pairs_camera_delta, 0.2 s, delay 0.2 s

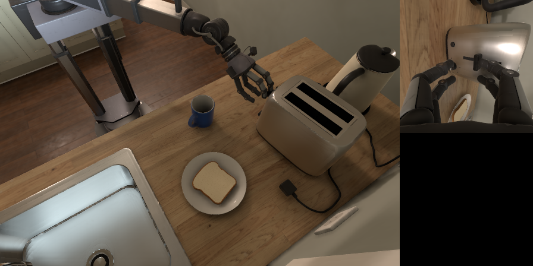R 202 -132 772, 62 76 20, 40 -9 -91, 44, tips 18 -31 147, 18 30 148, -18 30 147, -18 -30 147. Camera 711, -1 -50 -86

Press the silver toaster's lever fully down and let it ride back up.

position x=-1 y=-21 z=-36 rotation rx=+0.8 ry=-1.2 rz=+0.7 grip=-19 thumb thumb_x=+0 thumb_y=+0 thumb_z=+0 index index_x=+0 index_y=-19 index_z=-6 middle middle_x=+0 middle_y=+0 middle_z=+0 ring ring_x=+0 ring_y=+0 ring_z=+0
